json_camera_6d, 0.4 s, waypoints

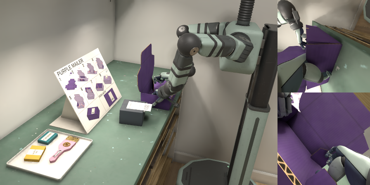R 119 -37 1709, -49 76 42, -85 -52 -7, 29, tips 13 10 91, 13 68 91, 5 36 63, -8 34 55. L 74 62 1531, -60 66 45, -18 44 -88, 5, tips 15 -31 104, 17 -48 103, 4 -49 105, -11 -51 103. Base. Camera 699, 7 -91 -41
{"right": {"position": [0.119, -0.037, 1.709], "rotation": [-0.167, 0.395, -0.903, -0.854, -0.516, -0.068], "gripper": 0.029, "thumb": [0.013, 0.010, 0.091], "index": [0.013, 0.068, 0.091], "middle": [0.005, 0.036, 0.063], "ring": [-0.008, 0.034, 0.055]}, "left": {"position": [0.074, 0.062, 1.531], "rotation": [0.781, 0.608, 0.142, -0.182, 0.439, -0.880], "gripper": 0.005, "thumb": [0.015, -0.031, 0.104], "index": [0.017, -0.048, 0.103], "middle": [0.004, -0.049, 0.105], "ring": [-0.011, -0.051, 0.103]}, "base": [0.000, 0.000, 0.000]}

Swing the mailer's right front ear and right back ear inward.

{"right": {"position": [0.148, -0.058, 1.751], "rotation": [0.042, 0.411, -0.910, -0.909, -0.362, -0.205], "gripper": 0.030, "thumb": [0.013, 0.010, 0.091], "index": [0.013, 0.068, 0.091], "middle": [0.005, 0.036, 0.062], "ring": [-0.008, 0.034, 0.056]}, "left": {"position": [0.071, 0.075, 1.533], "rotation": [0.766, 0.626, 0.147, -0.185, 0.434, -0.882], "gripper": 0.000, "thumb": [0.015, -0.050, 0.096], "index": [0.017, -0.043, 0.102], "middle": [0.004, -0.043, 0.102], "ring": [-0.010, -0.048, 0.101]}, "base": [0.000, 0.000, 0.000]}
